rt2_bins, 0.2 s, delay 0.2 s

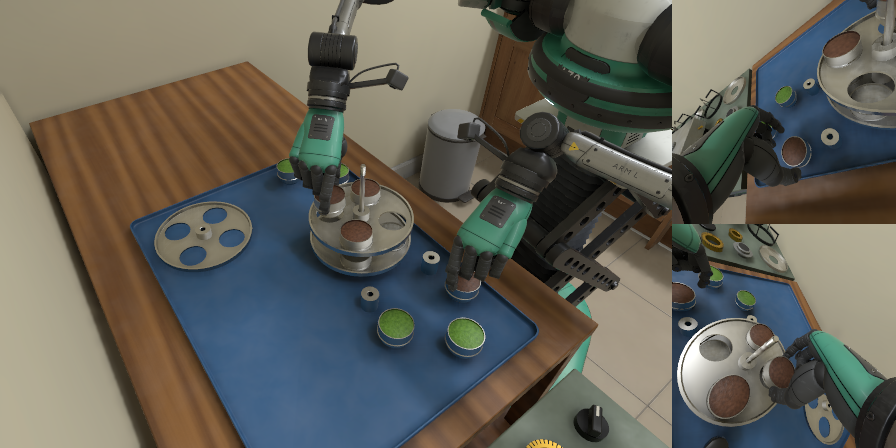R 573 -42 939, -1 -1 -100, 64 76 -2, 31, tips 15 15 124, 15 77 125, 6 45 63, -10 42 56, -22 41 51. L 437 155 885, -1 0 -100, -94 -34 1, 42, tips 15 -7 124, 15 -86 125, 6 -43 74, -10 -40 66, -22 -39 60. Camera 814 461 1410, -32 -64 -69, -89 45 -1

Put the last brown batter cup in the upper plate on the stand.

0 128 129 123 128 128 128 215 128 126 128 128 130 128 128 128 128 128 128 128 128 128 128 128 129 119 128 128 128 154 128 125 128 128 131 128 128 128 128 128 128 128 128 128 128
